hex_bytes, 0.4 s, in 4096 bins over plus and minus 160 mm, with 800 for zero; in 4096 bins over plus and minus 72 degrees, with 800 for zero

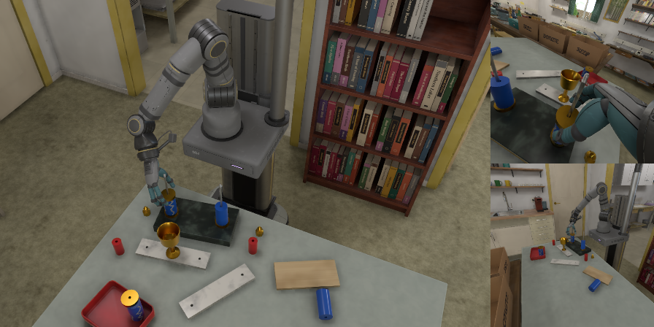R -228 1032 851, 46 88 -11, -23 0 -97, 58, tips 13 4 105, 18 75 105, 3 74 105. Base. Camera 1954, 0 73 69, 100 0 0

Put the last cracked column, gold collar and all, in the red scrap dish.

7968058CD800800800465800800800800800800800800800800800800
